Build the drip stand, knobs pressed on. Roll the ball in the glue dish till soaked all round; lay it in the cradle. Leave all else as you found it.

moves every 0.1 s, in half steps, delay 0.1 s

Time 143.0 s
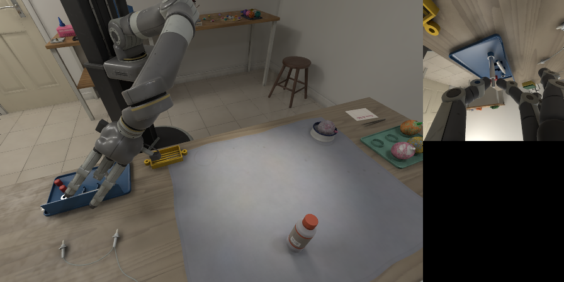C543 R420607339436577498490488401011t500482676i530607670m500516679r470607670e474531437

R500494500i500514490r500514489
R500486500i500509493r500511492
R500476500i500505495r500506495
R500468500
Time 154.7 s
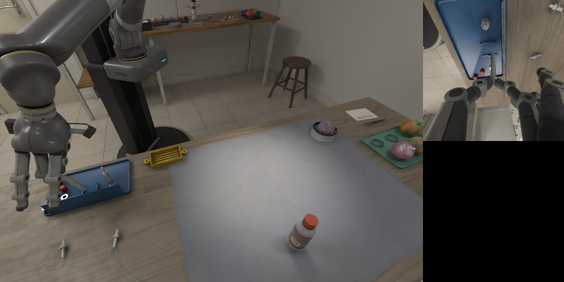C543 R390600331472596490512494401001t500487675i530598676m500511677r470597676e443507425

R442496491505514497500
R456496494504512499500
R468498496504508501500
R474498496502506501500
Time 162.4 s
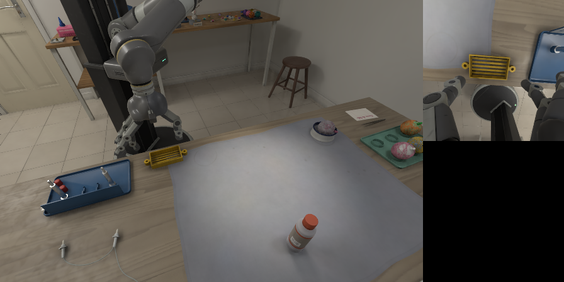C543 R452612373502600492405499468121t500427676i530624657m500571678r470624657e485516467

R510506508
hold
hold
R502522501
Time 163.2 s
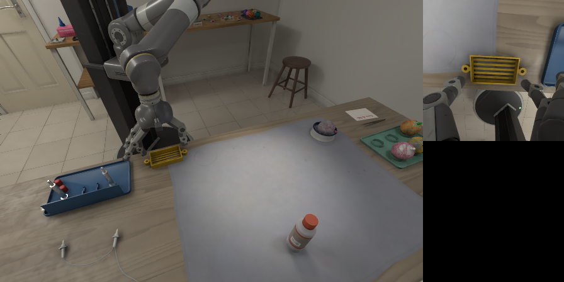C543 R453622374503600492405501469121t500427676i530624657m500571678r470624657e487521466

R499522502
R500512500
Re504510501
hold
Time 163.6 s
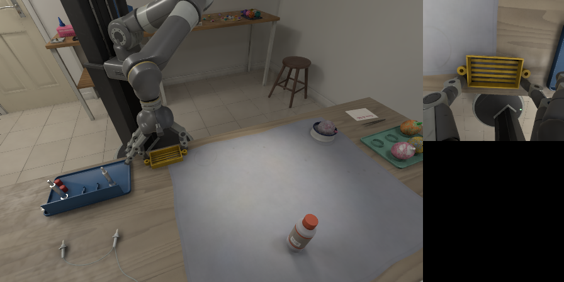C543 R453625374503600492405500469121t500427676i530624657m500571678r470624657e488523466

Rt500506500m500495500
Rt500507500m500488500
hold
Rt500507500m500494500
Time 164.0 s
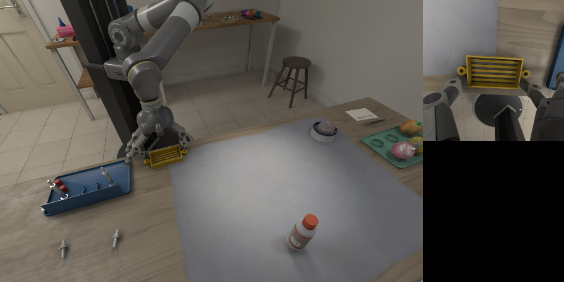C543 R453625374503600492405500469108t500432676i530624657m500563678r470624657e488524466

Rt500499500m500497500
Rt500503501i500496503m500489501r500495504
Rt500508501i500493506m500481500r500493506
Rt500511501i500492506m500482500r500492506
Rt500516500i500492506m500480499r500492506
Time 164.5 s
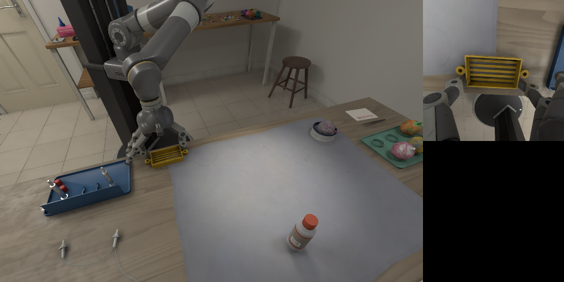C543 R453625374503600492405500469105t500431676i530620661m500560678r470620661e488524466

Ri500492506r500492506
Ri500492505r500492505
Rt500514500i500492505m500479499r500492505
Ri500492505r500492505
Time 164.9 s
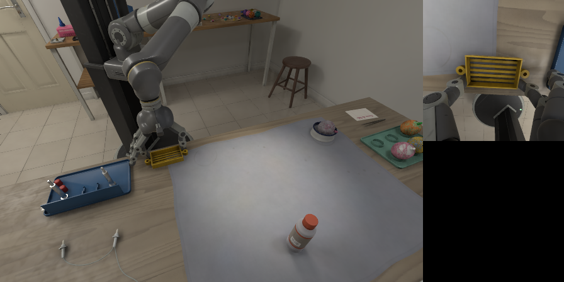C543 R453625374503600492405500469104t500433676i530610667m500561678r470610668e488524466

R500498500i500493504r500492505
R500488500i500493504r500492504
R500474500i500493504r500492504
R492462497498500499500i500494503r500493504
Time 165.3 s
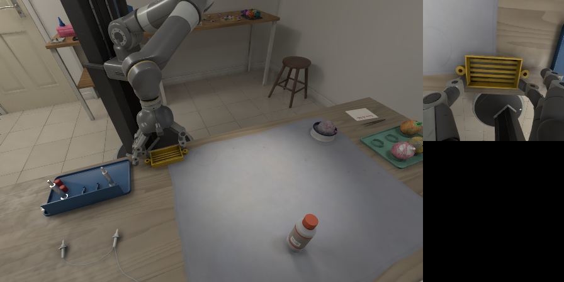C543 R453623374503600492405500469104t500433676i530602672m500560678r470600673e487522466

R479456493496500499500i500494503
R453462484491500497500
R428468474487500496500
R415472472485500495500
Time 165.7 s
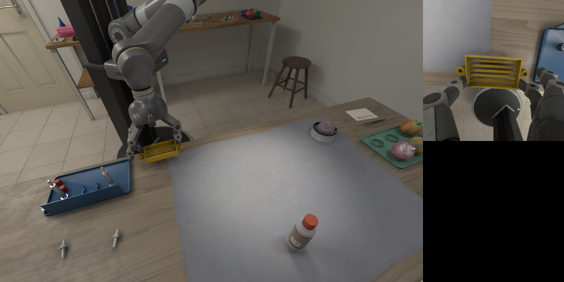C543 R446615372505599486405500469104t500433676i530596675m500560678r470595676e483515464

R411474470483500494500e471474465
R411476470480500496500
R411478469480502496500
R411478469483502494500
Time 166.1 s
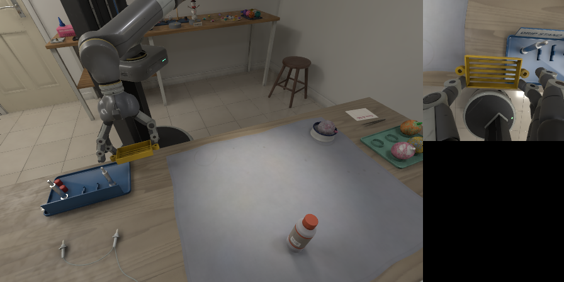C543 R427609365509596473405500469104t500433675i530595676m500560678r470595676e475509456

R411476470483500494500
R413476471482500496500
R416478472482500496500e451480458
R430482475484500497500e457488465
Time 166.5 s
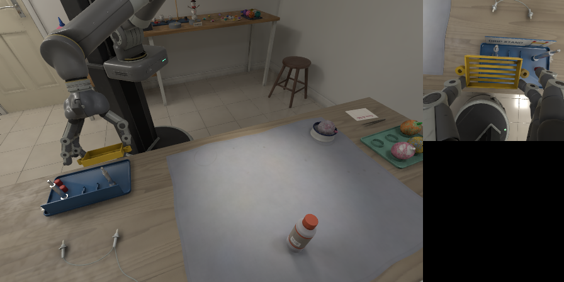C543 R407604358513591461405500469104t500433675i530595676m500560678r470595676e463502446

R447486481489500496500
R464490488492502497500
R473492491494502498500
R485496495
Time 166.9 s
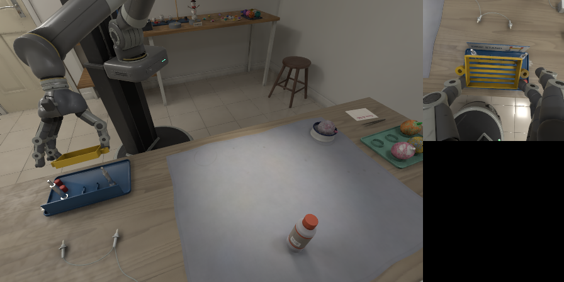C543 R396601354515588454405500469104t500433675i530595676m500560678r470595676e457500441

R494498498497500501500
hold
hold
R506498481499502502500
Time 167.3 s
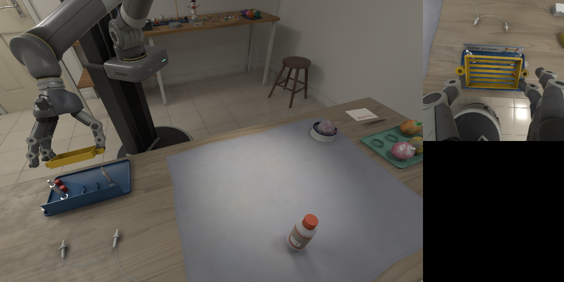C543 R395601353515587453405499469104t500433675i530595676m500560678r470595676e456500441

R513498462
R516504459499500502500
R509508465
R506508475
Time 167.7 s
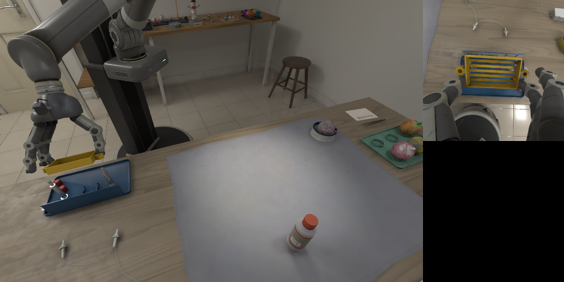C543 R397602346513587453405498469104t500433675i530595676m500560678r470595676e458505438

R505508485
R503508491
R502506494
R501504496
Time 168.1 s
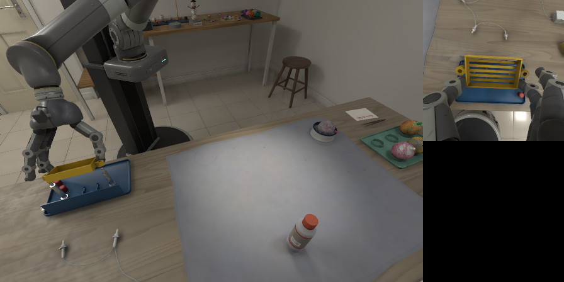C543 R398603342513587453405498469104t500433675i530595676m500560678r470595676e458507436

R501502496
R502502494
R502500494502500501500
R502498494511500504500
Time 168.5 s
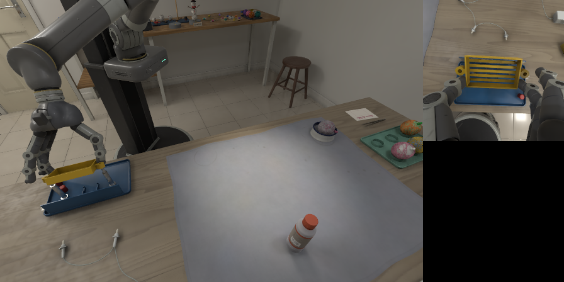C543 R399604341513587453405498469104t500433675i530595676m500560678r470595676e458507435

R502494494521500507500
R502494494528500509500
R501494496532500511500
R501494496530500510500
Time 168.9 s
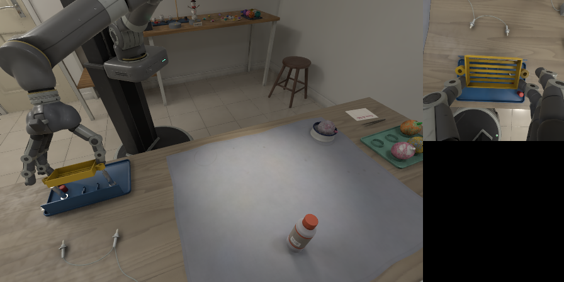C543 R399603341508595468405498469104t500433675i530595676m500560678r470595676e457511432

R502496494527500509500
R502500494523500508500
R501504498519500506500
R501508498511498504500
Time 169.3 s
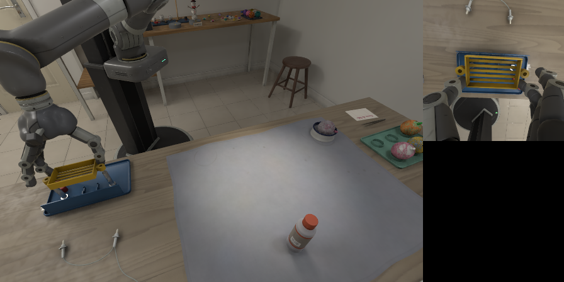C543 R399603340502599487405498469104t500433675i530595676m500560678r470595676e455516427

R501510498506498502500
R500512500
R500510500
R500506500
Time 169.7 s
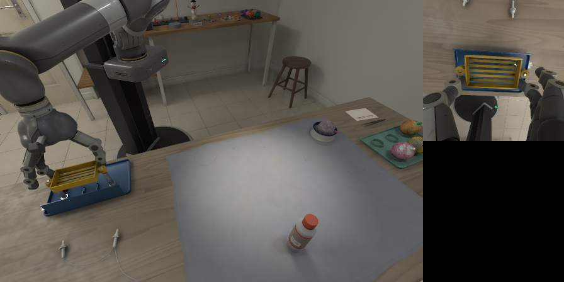C543 R399605340500600492405498468104t500433675i530595676m500560678r470595676e454518425

hold
hold
hold
Rt500507501m500490500
Rt500499500m500500501
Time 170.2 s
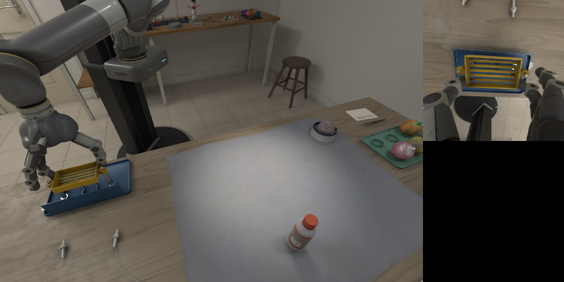C543 R399606340500600491405498468104t500433675i530595676m500560678r470595676e454518425

Rt500499500m500502500
Rt500498500m500503500
Rt500496501m500503500
Rt500491501i500508496m500510500r500508496
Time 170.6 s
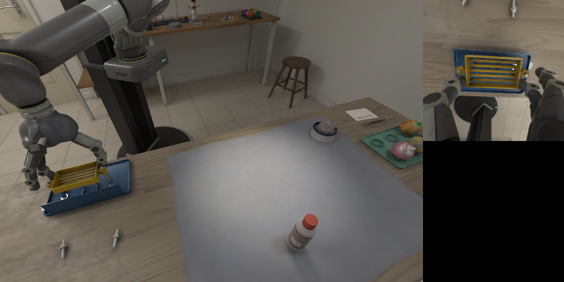C543 R399606340500600491405498468109t500431675i530595676m500563678r470595676e454518425

Rt500491501i500519490m500511500r500517491
Rt500494500i500520488r500517490
Rt500499500i500518488r500516489
Rt500502500i500512490r500512491
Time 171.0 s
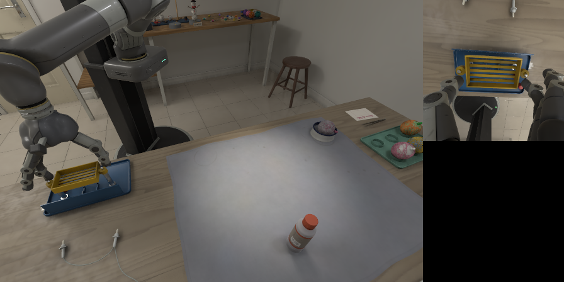C543 R399606340500600491405498468129t500422676i530613666m500574678r470610668e454518425

Ri500509493r500512491
Rt500501500
Ri500503498
Ri500501499r500502498
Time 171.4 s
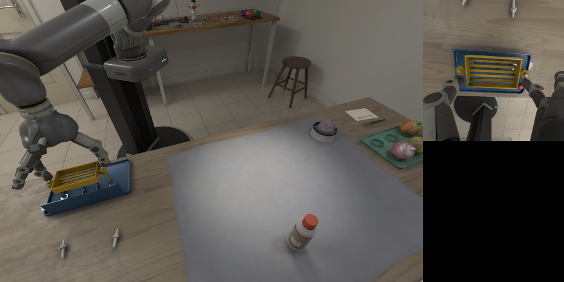C543 R399606340500600491405498468127t500424676i530624657m500574678r470623658e454518425

R500494500
R499484502e500498500
R499470502e499492502
R500460500
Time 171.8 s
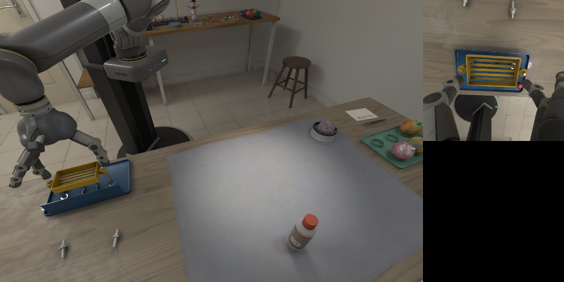C543 R399602340500600491405498468127t500424676i530624657m500574678r470624657e455517426

R500466500
R500484500
hold
hold
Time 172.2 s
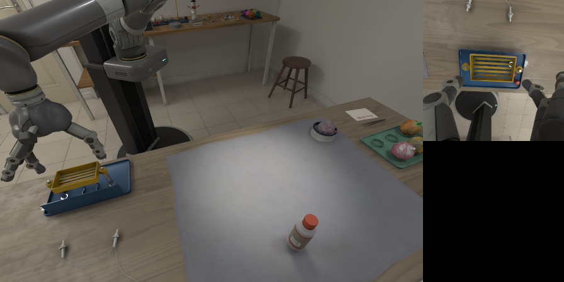C543 R399598340500600491405498468127t500424676i530624657m500574678r470625657e454515427

hold
R493502502499496497500t500508500m500492500
R487504502497490497500t500512500m500488500
R485506501495486496500m500488500
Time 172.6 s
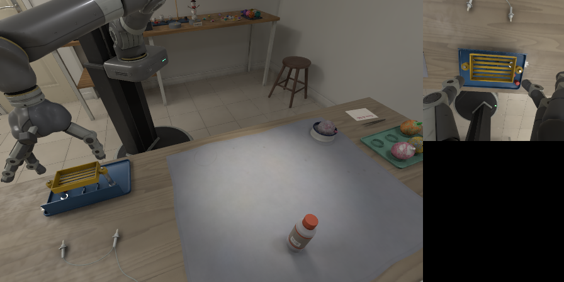C543 R398598340502600490406498465116t500429676i530624657m500568678r470625657e453514427

R487506502495486496500t500507500m500488500
R487506502495486496500t500505500m500488500
R485504499493486496500t500505500m500488500
R485506501494488494500t500507500m500488500
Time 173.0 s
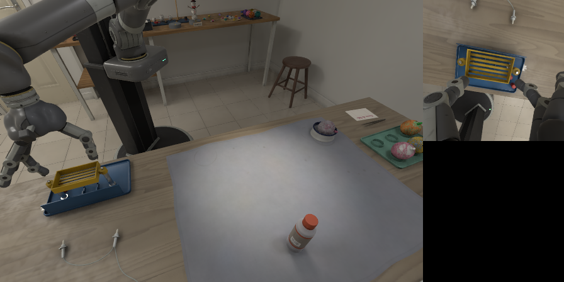C543 R395600340506599487411500455094t500436676i530624657m500554678r470625657e449510426

R485506501495488496500t500509500m500488500
R485506501495488496500t500509500m500488500
R487506502495486496500t500509500m500488500
R485506501495486496500t500509500m500488500
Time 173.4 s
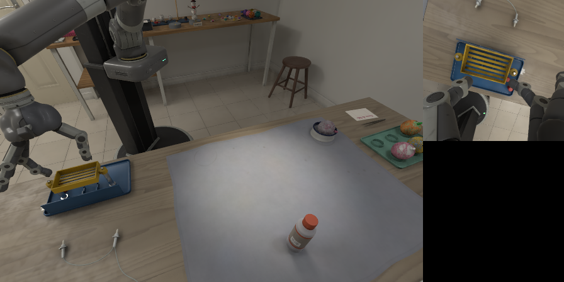C543 R392601340511598484416501446071t500445676i530624657m500540678r470625657e445508425

R487506500495488496500t500511500m500488500
R487504500493488496500t500511500m500488500
R485504501493486496500t500512500m500495500
R485506501496486494500t500512500m500495500
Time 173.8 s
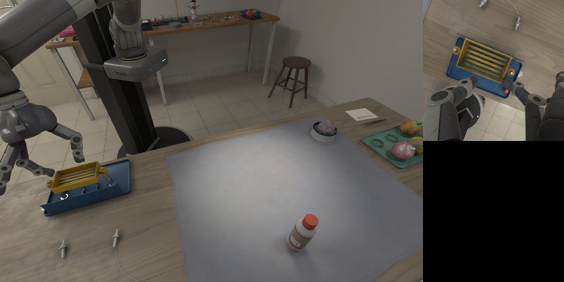C543 R389602340516597480422500437047t500457676i530624657m500527678r470625657e440505425

R485506501496488494500t500513500m500496500
R487506502495488496500t500513499
R487506502495488496500t500503499m500497499e481498494
R485506501495488496500t500505498i500497503m500491497r500497503e477500492
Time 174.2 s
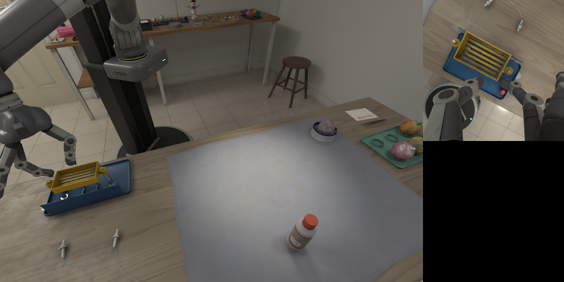C543 R386604340522595479429501430031t500469676i530624657m500523678r470625657e434504423

R485506501493486496500t500502500i500501500m500499500r500501500e475496494
R485506501493486496500t500506499i500498502m500495499r500498502
R487506500495488496500t500509498i500495504m500491497r500496504
R485506499495488496500t500500501i500500499m500503501r500501499
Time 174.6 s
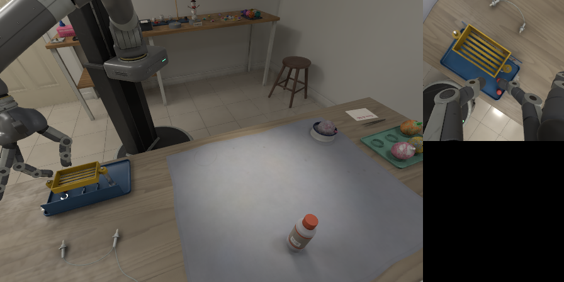C543 R383605340527594477436500423020t500474675i530621660m500517676r470623659e429503421

R485506501495486496500t500501501i500505496m500506502
R485504501496486494500i500503497
R485506501496488494500i500503497
R485506501495488496500i500505496
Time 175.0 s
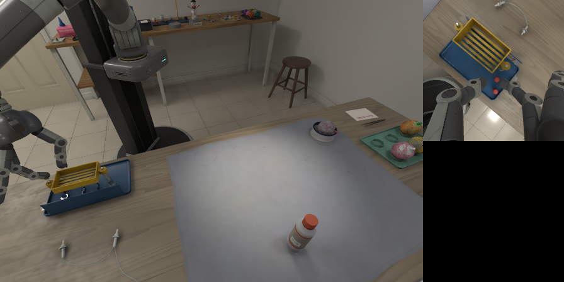C543 R380607341533592477444499417024t500474676i530618663m500522678r470625657e422503420

R487506500493486496500
R487506500493486496500
R485506501495488496500
R485506501495488496500i500503497
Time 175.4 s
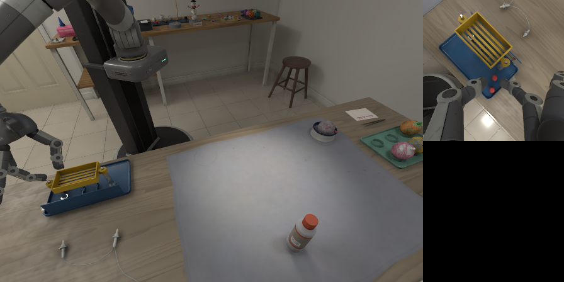C543 R377608341538590476453496412025t500475676i530623659m500523678r470625657e415503418

R485508501495486496500
R487510500495486496500
R490514499496488494500i500504497
R497526497495490496500
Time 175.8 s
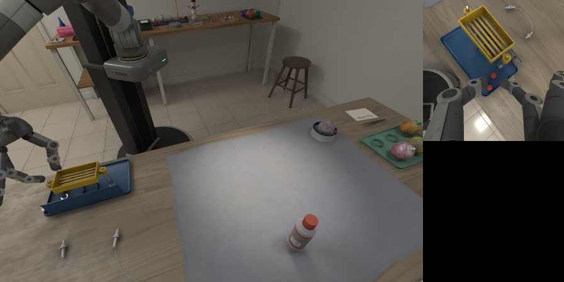C543 R374610341543587477462494407025t500475676i530623659m500523678r470625657e409505416

R502536494496494499500i500502498
R508534494
R508526496500500500500
R505512497
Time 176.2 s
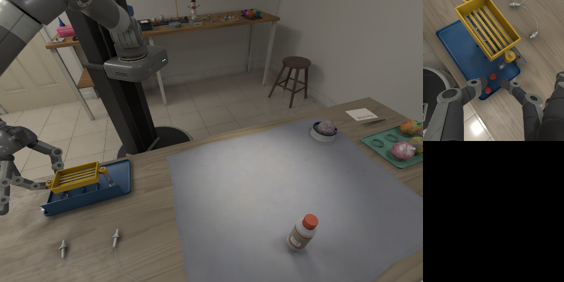C543 R375617339544587477465493406025t500475676i530625657m500523678r470625657e407509414

R503504499
hold
hold
R504510499
R509520497
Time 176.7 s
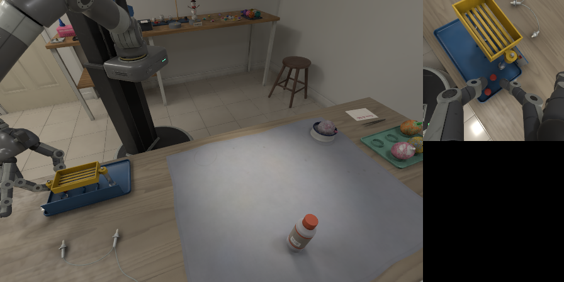C543 R375618339544587477465493407025t500475676i530625657m500523678r470625657e408509413

R512524496
R510520495
R508516496e509516492
R505514497
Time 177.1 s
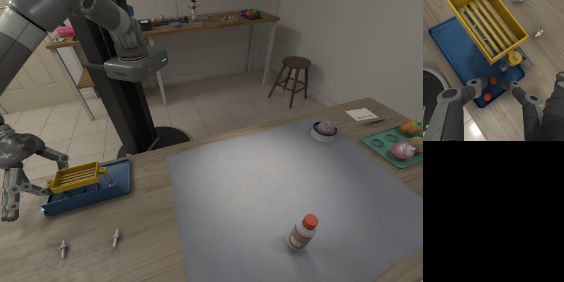C543 R378623338545587477465493407025t500475676i530625657m500523678r470625657e409513412

hold
R503502499
Rt500505500m500495500
hold
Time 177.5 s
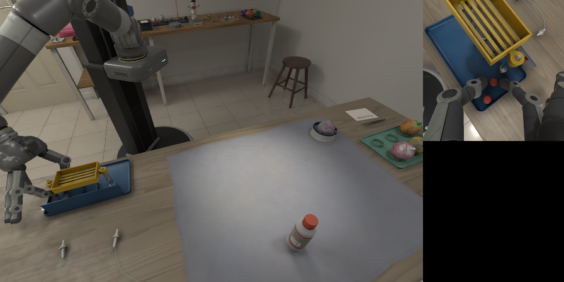C543 R378624338544587477465494407024t500475676i530625657m500523678r470625657e409513411

Rm500495500
Rt500505500m500495500
Rt500506500m500495500
Rm500495500
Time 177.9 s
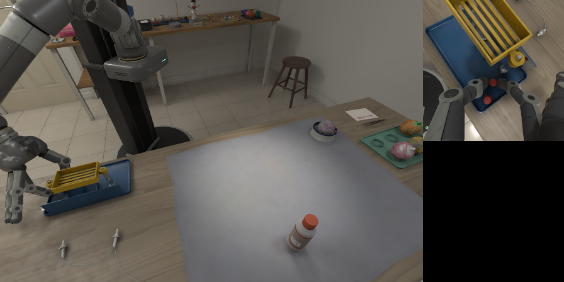C543 R378624338545587478465494407015t500478676i530625657m500517678r470625657e409513412

Rt500502499m500499499
Rt500507497i500498502m500491496r500498502
Rt500513495i500493506m500482492r500494505
Rt500517493m500477489r500493506
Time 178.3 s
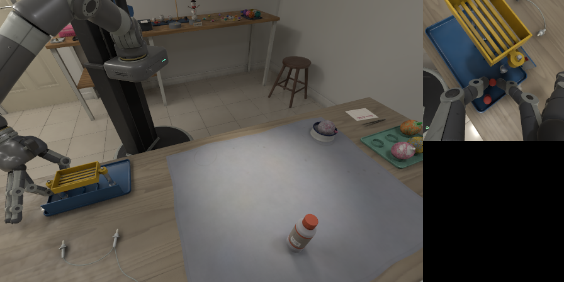C543 R378624338545587478465494407012t500479676i530624658m500514678r470624657e409513411

Ri500492506m500478490r500492506
Ri500492506r500492506
Ri500492506r500492506
Ri500492505r500492505
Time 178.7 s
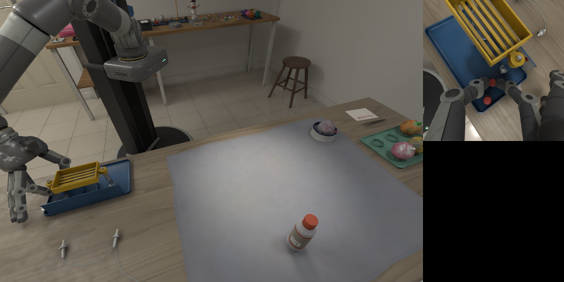C543 R378624338545587477465494407010t500480676i530614665m500513677r470615665e409513411

Ri500492505r500492505
R496498501i500492505r500492505
R488490504i500492505r500492505
R485476512499498497500t500513495i500492504m500482492r500492505
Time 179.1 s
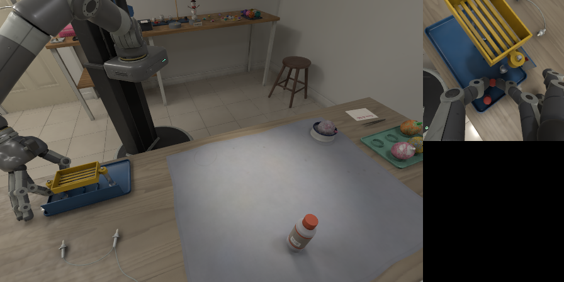C543 R378624338544587477465494407010t500480676i530605672m500513677r470605671e409513412

R490464518499496497500t500509497m500488496r500494503
R501452523499492496500t500507498i500496502m500491497
R520436530499488491500i500496502
R532428532497484489500t500508497m500488495r500498501
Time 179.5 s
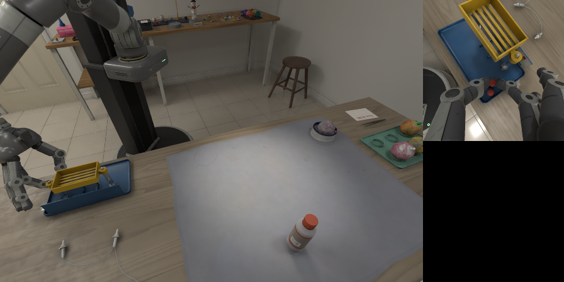C543 R377615342548585478469493405011t500480676i530598675m500514678r470598675e407505416

R540426532497480489500t500510496m500486494r500497501
R549434523498478487500t500511496i500499500m500484493
R563446508499476485500t500512496m500481492
R573466490497474482500t500514495m500479491e499502497
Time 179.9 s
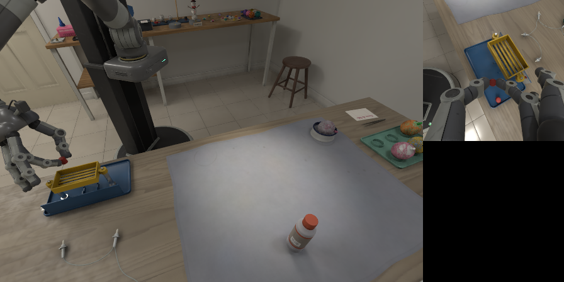C543 R387600348558580484482493402011t500480676i530594677m500514678r470595676e406496423

R578488473497474482500t500515494m500477489
R572504467499478485500
R554510470497484489500t500513495m500481491
R539510477497488491500t500514494m500478490
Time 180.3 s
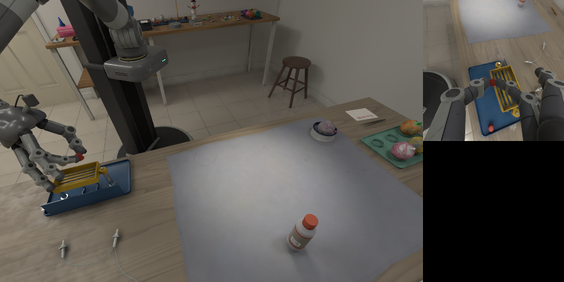C543 R402597344568573493498492400010t500481676i530595676m500514678r470595676e406500420

R531506483498492493500t500513495m500481491r500499500
R520504490499496496500t500508497i500499500m500487495
R508500496499498497500t500506498m500490496
R500500500
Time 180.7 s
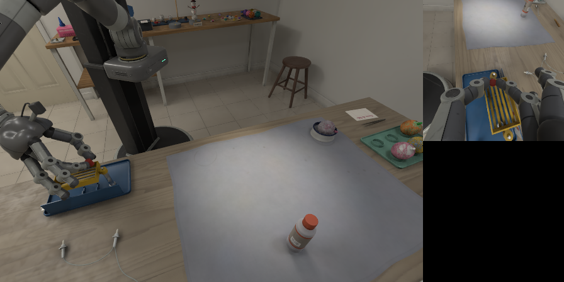C543 R409598340572570497505491401011t500480676i530594676m500514678r470594676e405504416

hold
Ri500501500r500501500
R503502499499500496500t500510496i500503499m500484493r500502499
R509506499499500489500t500513495i500502500m500481491
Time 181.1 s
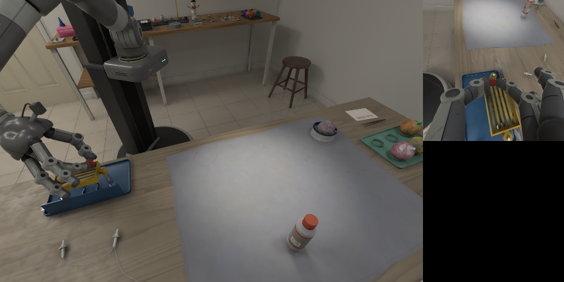C543 R409598340572569497505491401011t500480676i530594676m500514678r470594676e404505416

R513506498499500489500m500480491r500501500
R517504499500500494500i500499500
R517504499r500499501
R513506500
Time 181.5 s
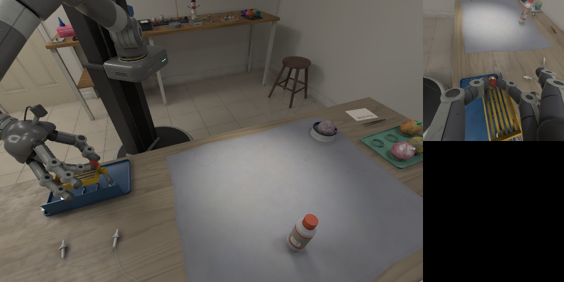C543 R412600340576564497504490401010t500480676i530595676m500514678r470596676e404506415

R509506499
R506504500
R506502500499500502500
R506500500500500506500
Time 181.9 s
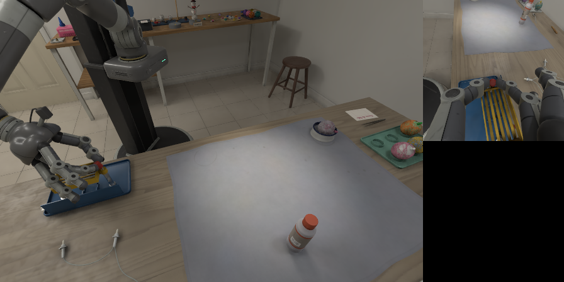C543 R414601339576565497504490401010t500480676i530595676m500514678r470595676e405506415

R508498501501500515500
R508498501501500528500
R510498501501500534500t500514494m500478490
R508498501501500534500t500517493m500474488e563484521
